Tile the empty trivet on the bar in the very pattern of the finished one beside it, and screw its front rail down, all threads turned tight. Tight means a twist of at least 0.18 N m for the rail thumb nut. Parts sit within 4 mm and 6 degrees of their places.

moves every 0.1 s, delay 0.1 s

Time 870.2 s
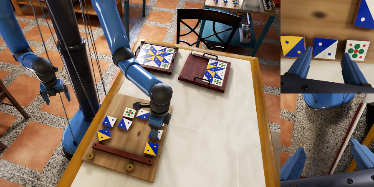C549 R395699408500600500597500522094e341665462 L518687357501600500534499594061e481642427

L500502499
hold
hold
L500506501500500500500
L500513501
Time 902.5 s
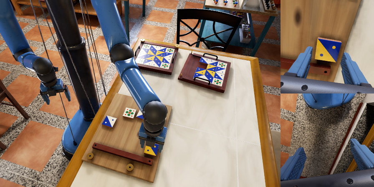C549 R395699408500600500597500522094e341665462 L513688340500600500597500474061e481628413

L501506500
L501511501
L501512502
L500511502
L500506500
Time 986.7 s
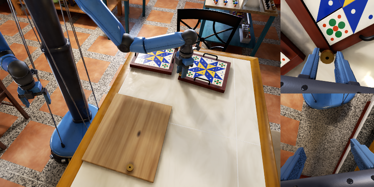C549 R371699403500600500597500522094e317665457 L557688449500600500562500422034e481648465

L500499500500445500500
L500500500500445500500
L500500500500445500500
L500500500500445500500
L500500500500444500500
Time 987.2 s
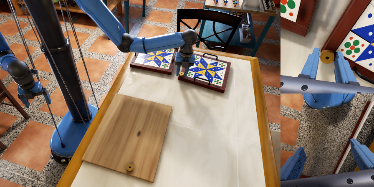C549 R371699403500600500597500522094e317665457 L557688449500600500599500514034e481647464

L500500500500444500500
L499499500500445500500
L499499500500445500500
L500500500500445500500
L500500501500445500500
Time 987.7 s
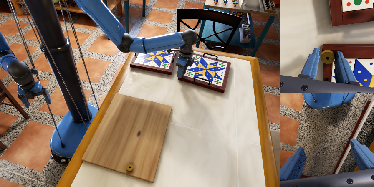C549 R371699403500600500597500522094e317665457 L557688449500600501537499593034e481647464

L500500501500445500500
L500500500500444500500
L500499500500444500500
L500499500500445500500
L500500500500445499500
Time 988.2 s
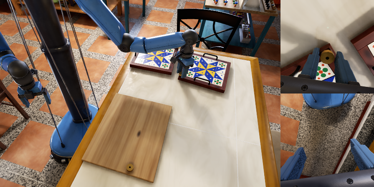C549 R371699403500600500597500522094e317665457 L557688449499600501438499579034e481647464

L499500500500445499500
L499500500499444500500
L500500500499444500500
L500499500500445500500
L500499500500445500500
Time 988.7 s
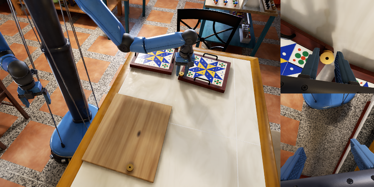C549 R371699403500600500597500522094e317665457 L557688449500600500400500496034e481647465

L500500500500445500500
L500500500500457500500
L500500500500479500500
hold
hold
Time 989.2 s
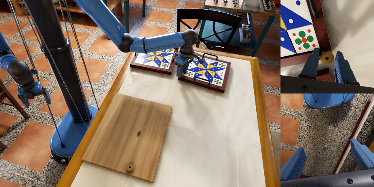C549 R371699403500600500597500522094e317665457 L557688449500600500427500432034e481647465

L500499500500501500483
hold
hold
hold
hold
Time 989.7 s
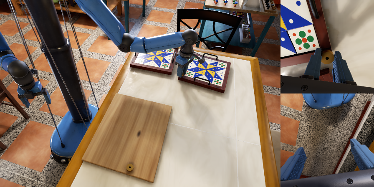C549 R371699403500600500597500522094e317665457 L557688449500600500426500432026e481647465

hold
L499500500500512500500
L499500500500534500500
L499500500500550500500
L499500500500555500500
L500500500500556500500
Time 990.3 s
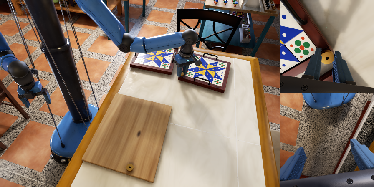C549 R371699403500600500597500522094e317665457 L557688449500600500402500481026e481647465

L500500500500555500500
L500500500500555500500
L500500500500556500500
L500500500500555500500
L500500500500555500500
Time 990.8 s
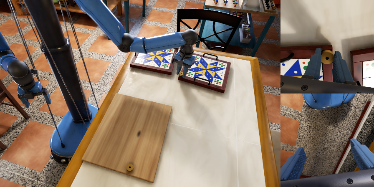C549 R371699403500600500597500522094e317665457 L557688449500600500434500575026e481647464

L500500500500556500500
L500500500500556500500
L500500500500555500500
L500500500500555500500
L500500500500555500500
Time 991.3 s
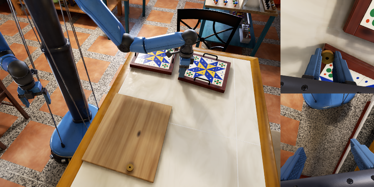C549 R371699403500600500597500522094e317665457 L557688449500600500532500595026e481647464

L500500500500556500500
L500500500500556500500
L500500499500555500500
L500500499500555500500
L500500499500555500500
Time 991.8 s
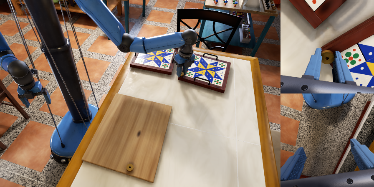C549 R371699403500600500597500522094e317665457 L557688450500600500598500520026e481648465

L500500499500555500500
L500500499500556500500
L500500499500556500500
L500500499500555500500
L499500499500555500500
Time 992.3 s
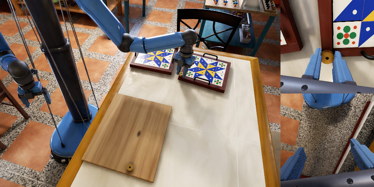C549 R371699403500600500597500522094e317665457 L557688449500600500566500425026e481647465

L499500500500556500500
L499500500500543500500
L499500500500520500500
L499500500500505500500
hold
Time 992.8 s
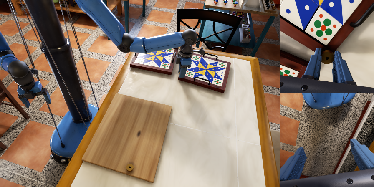C549 R371699403500600500597500522094e317665457 L558688449500600500501500400026e481648465

hold
L499500500500500500510
L499500500500500500508
hold
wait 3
L500499500500487500500
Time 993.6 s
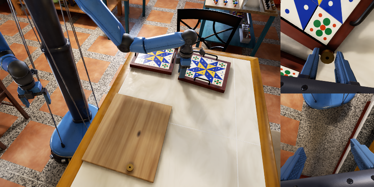C549 R371699403500600500597500522094e317665457 L557688449500600500501500400034e481648465

L501500500500465500500
L501500500500450500500
L500499500500445500500
L499499500500445500500
L499500500500445500500
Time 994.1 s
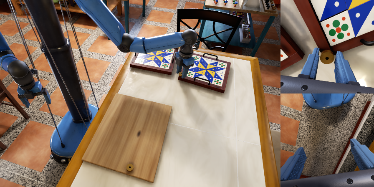C549 R371699403500600500597500522094e317665457 L557688449500600500570500429034e481648465

L500500500500445500500
L500500500500445500500
L500500500500444500500
L500500500500444500500
L500499500500445500500
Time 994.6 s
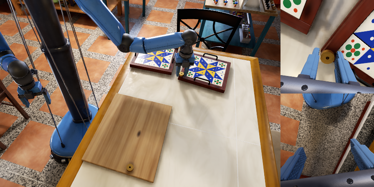C549 R371699403500600500597500522094e317665457 L557688449500600500597499525034e481648464

L500499500500445500500
L500500500499445500500
L500500500499445500500
L500500501500445500500
L500499501500444500500
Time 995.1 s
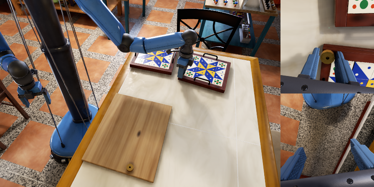C549 R371699403500600500597500522094e317665457 L557688449500600500527500596034e481647465

L499499500500444500500
L499500500500445500500
L500500500500445500500
L500500500500445500500
L500500500500445500500
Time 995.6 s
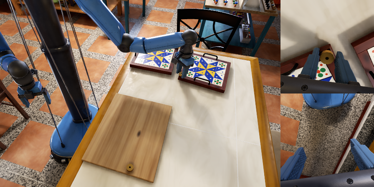C549 R371699403500600500597500522094e317665457 L557688449500600501430500571034e481647464

L500500500500445500500
L500499500500445500500
L500499500500445500500
L500500500500444500500
L500500500500444500500
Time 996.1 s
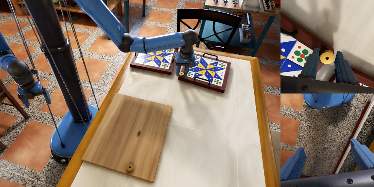C549 R371699403500600500597500522094e317665457 L557688449499600500401499486034e481647464

L500499500500457499500
L500499500500480499500
hold
hold
L499500500500500500483
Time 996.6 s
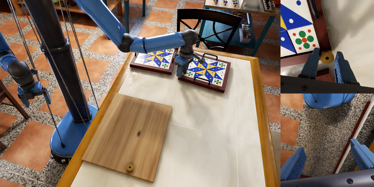C549 R371699403500600500597500522094e317665457 L557688449500600500427500432034e481647464

hold
L500500500
hold
hold
hold
L500500500500513500500
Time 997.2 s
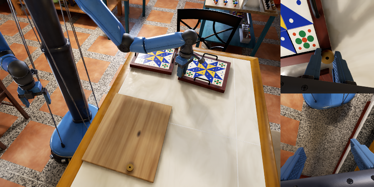C549 R371699403500600500597500522094e317665457 L557688449500600500427500432026e481647465

L500500500500535500500
L500500500500550500500
L500500500500555501500
L500500500500555501500
L500500500500555500500
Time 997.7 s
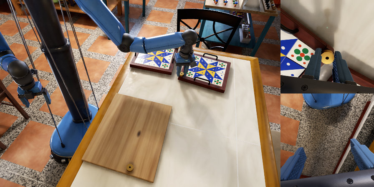C549 R371699403500600500597500522094e317665457 L557688449500600500401500512026e481647465

L500500500500555500500
L500500500500556500500
L500500500500555500500
L500500500500555500500
L500500500500555500500
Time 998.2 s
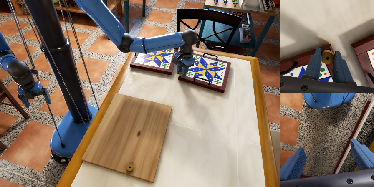C549 R371699403500600500597500522094e317665457 L557688449500600500460500592026e481647465

L500500500500556500500
L500500500500556500500
L500500500500555500500
L500500500500555500500
L500500500500555500500
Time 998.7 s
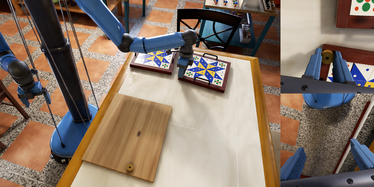C549 R371699403500600500597500522094e317665457 L557688449500600500559500581026e481647465

L500500500500556500500
L500500500500556500500
L500500500500555500500
L500500500500555500500
L500500500500555500500
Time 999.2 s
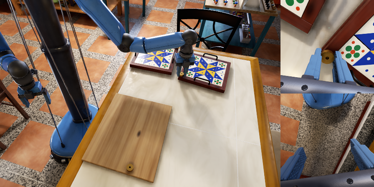C549 R371699403500600500597500522094e317665457 L557688449500600500599500489026e481647465

L500500500500556500500
L500500500500556500500
L500500500500555500500
L500500500500555500500
L500500500500555500500
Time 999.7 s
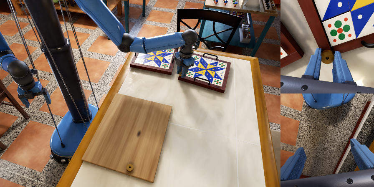C549 R371699403500600500597500522094e317665457 L557688449500600500549500413026e481647465

L500500500500543500500
L500500500500521500500
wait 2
L500500500500500500510
L500500500500500500507
hold
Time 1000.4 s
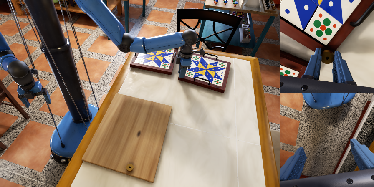C549 R371699403500600500597500522094e317665457 L557688449500600500502500400026e481647465

hold
L500500500500496500500
L500499500500478500500
L500499500500458500500
L500500500500449500500
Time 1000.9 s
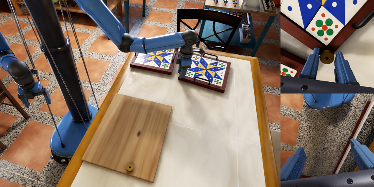C549 R371699403500600500597500522094e317665457 L557688449500600500525500403033e481647465

L499500500500448500500
L499500500500447500500
L500500500500447500500
L500500500500447500500
L500499500500447500500
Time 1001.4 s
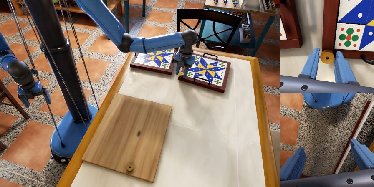C549 R371699403500600500597500522094e317665457 L557688449500600500591500458033e481648465

L500499500500447500500
L500500500500447500500
L500500500500447500500
L500500501500448500500
L500499501500448500500
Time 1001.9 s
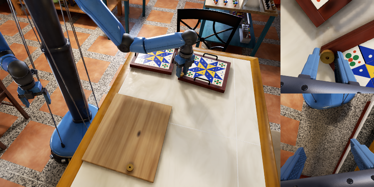C549 R371699403500600500597500522094e317665457 L557688449500600500578500562033e481648465

L500499500500447500500
L499500500500447500500
L499500500500447500500
L500500500500447500500
L500499500500447500500
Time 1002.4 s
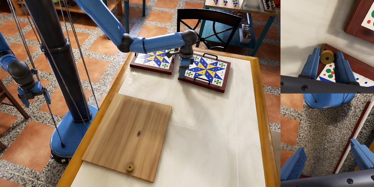C549 R371699403500600500597500522094e317665457 L557688449500600500490500600033e481647464

L500500500500447500500
L500500500500451500500
L500500500500470500500
L500499500500490500500
hold
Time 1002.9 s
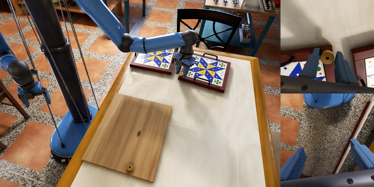C549 R371699403500600500597500522094e317665457 L557688449500600501424499565033e481647464

L500500500500500500484
hold
hold
L500499500
L500499500499504500500
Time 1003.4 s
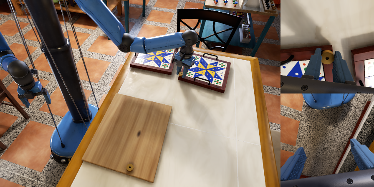C549 R371699403500600500597500522094e317665457 L557688449500600501423499564026e481647464

L500499500499521500500
L500499500500540500500
L500499500500549499500
L500499500500551500500
L500499500500551500500
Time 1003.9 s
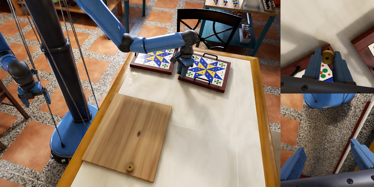C549 R371699403500600500597500522094e317665457 L557688449500600500473500596026e481647465

L500499500500551500500
L500499500500551500500
L500499500500551500500
L500499500500551500500
L500499500500551500500
